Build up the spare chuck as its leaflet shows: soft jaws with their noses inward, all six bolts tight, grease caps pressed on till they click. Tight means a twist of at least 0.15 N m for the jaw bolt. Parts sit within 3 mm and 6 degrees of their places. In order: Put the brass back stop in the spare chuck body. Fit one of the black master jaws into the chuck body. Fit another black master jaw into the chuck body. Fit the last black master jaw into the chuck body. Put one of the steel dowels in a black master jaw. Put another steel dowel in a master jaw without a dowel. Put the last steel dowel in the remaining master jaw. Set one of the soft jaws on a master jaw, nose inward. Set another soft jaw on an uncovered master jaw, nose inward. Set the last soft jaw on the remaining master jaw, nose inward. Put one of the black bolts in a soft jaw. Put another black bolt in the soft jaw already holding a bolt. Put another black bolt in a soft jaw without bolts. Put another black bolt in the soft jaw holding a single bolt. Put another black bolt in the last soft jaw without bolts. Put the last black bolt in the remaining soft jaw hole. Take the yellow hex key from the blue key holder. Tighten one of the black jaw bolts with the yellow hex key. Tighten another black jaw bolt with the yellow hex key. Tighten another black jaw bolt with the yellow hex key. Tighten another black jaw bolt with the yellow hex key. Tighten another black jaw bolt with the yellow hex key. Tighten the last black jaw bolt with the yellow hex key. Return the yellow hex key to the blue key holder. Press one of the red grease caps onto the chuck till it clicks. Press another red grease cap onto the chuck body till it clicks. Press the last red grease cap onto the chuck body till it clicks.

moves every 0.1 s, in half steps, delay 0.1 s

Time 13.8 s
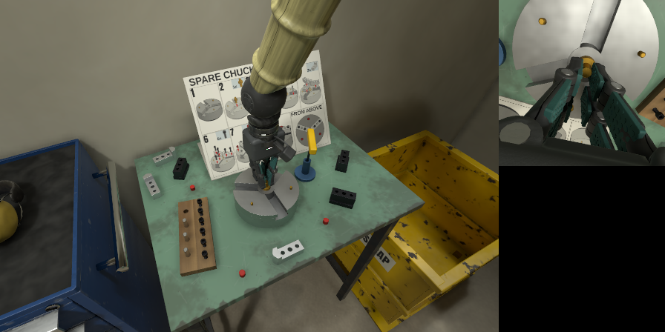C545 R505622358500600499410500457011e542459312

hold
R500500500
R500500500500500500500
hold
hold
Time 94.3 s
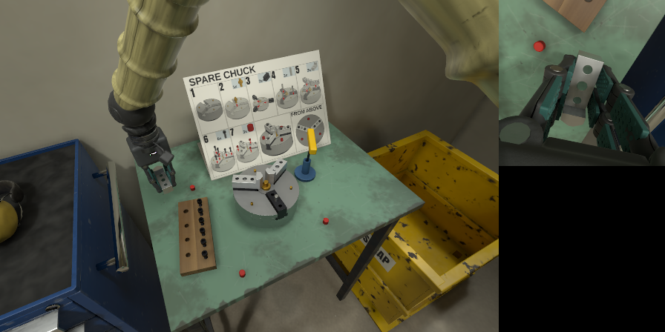C545 R440627362500600500414500448026e508485313

R590462462499504498500
R590464460499504498500
R590466460497504499500
R590468462497504499500
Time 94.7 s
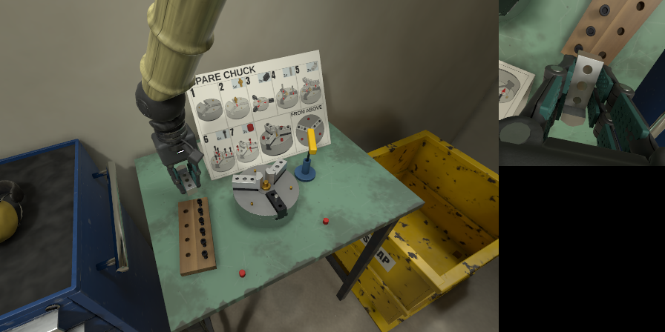C545 R459618354500600501413500451026e519469307

R591468464499504498500
R593468463499506498500e561446476
R594466465
R596468469499504498500
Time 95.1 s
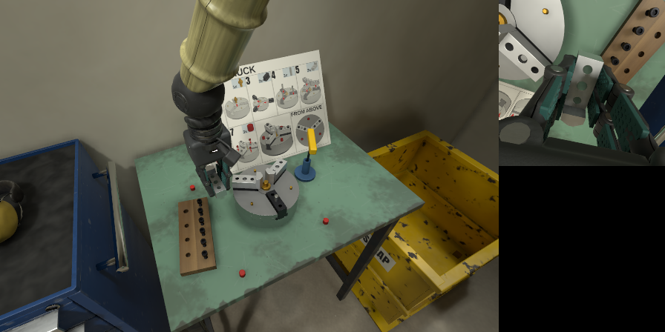C545 R479611346500600500411500454026e532457302

R596468473499504498500
R594468480499504498500
R595474491499504498500
R584506505499504498500
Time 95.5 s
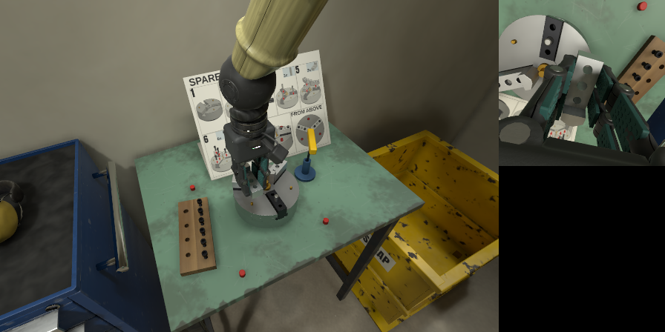C545 R500605341500600500410500457026e547447296

R567538515
R537554514
R513550505
R502528499502502499500
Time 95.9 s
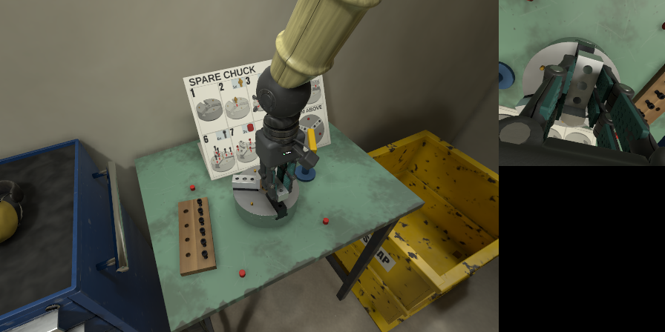C545 R512612343500600499409500458026e553447301

R499508498
hold
hold
R500500500
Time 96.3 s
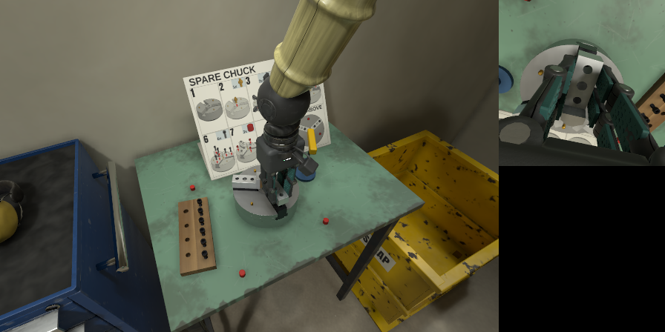C545 R512615343500600500409500459026e550449303

R500504500
R501508502
R501510502501500502500
R500510500
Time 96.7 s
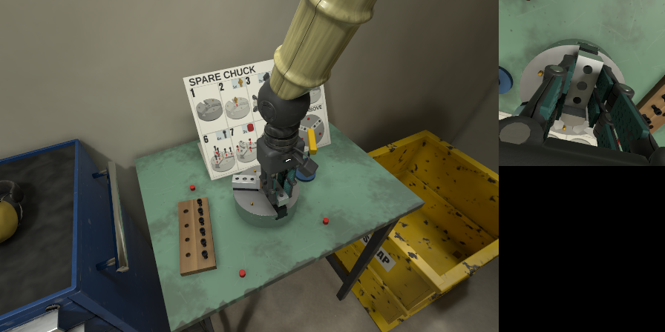C545 R512616343500600500409500459026e549450303

R499510498
R499510498
R500510500
R500510500
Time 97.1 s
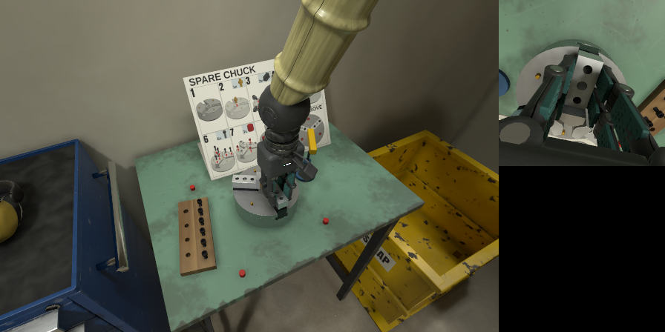C545 R512619343500600500409500459026e548451305

R500510500
R499510498
R499508498
R500498500
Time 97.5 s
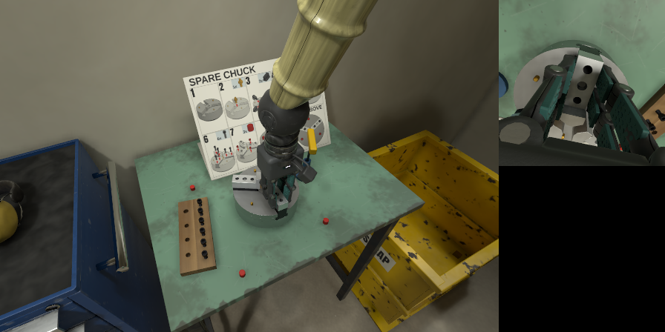C545 R512620343500600500409500459026e547453306

hold
hold
hold
hold
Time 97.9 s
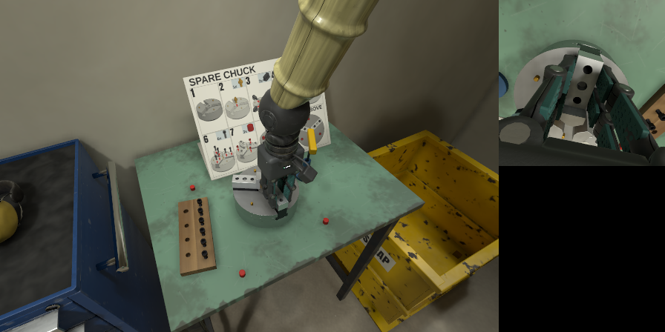C545 R512620343500600500409500459026e547453306

hold
R499500498500500500512
hold
hold
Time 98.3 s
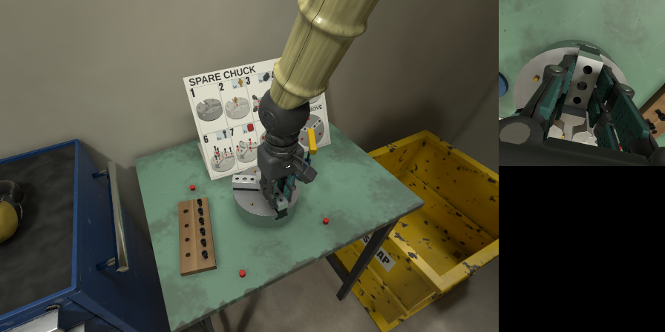C545 R512620343500600500409500459032e547453306

hold
R500498500
R500484500
R500464500
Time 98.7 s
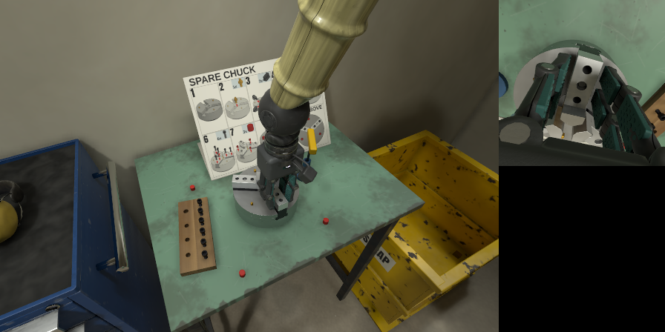C545 R512620343500600500409500459038e547452306

R493444512
R482434528500498500490
R457454540
R429486546499498498500
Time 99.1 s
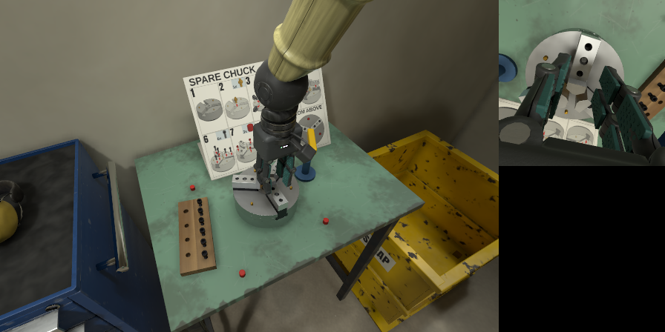C545 R509608347499600500409500458032e553447301

R408508539
R398512523500498500500
R396510509
R396510504500498500500
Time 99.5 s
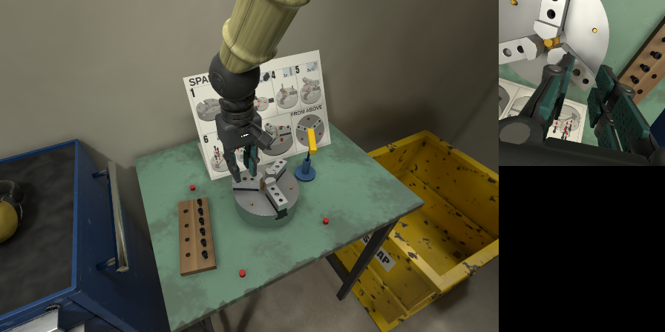C545 R489609354500600500410500457028e543453304

R399520505500498500500
R402534504501498502500
R416554504501498502500
R433572503501498502500
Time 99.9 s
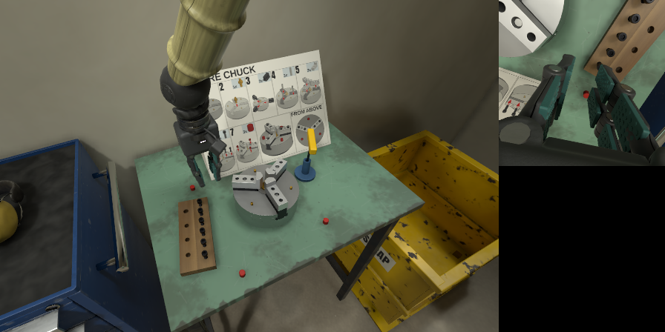C545 R468615355501600500410501455028e528462305

R459574502501498502500
R481562502
R496536500
hold
